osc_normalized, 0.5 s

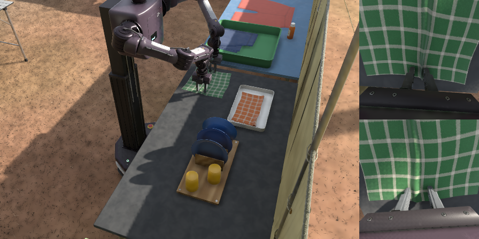R 357 125 13, 0 1 -100, 100 2 0, 39. L 357 350 14, 0 0 -100, -100 -1 0, 21. Base. Camera 847 -1378 1267, -29 66 -69, 93 37 -2

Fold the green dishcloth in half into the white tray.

[0.001, -0.002, 0.001, 0.001, 0.004, 0.003, 0.69, -0.002, -0.001, 0.000, 0.001, -0.001, 0.005, 0.93, 0.000, 0.000, 0.000]
